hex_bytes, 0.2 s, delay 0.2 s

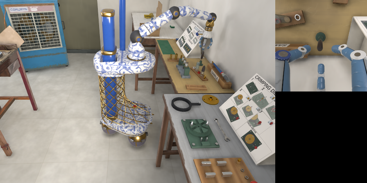R 613 602 1590, 0 100 -1, 44 1 90, 56, tips 0 -36 146, 31 18 146, -32 18 146. Base. Camera 1572, 2 57 82, 100 -4 0

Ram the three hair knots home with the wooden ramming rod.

8087F780880080080099E800800800800800800800800800800800800
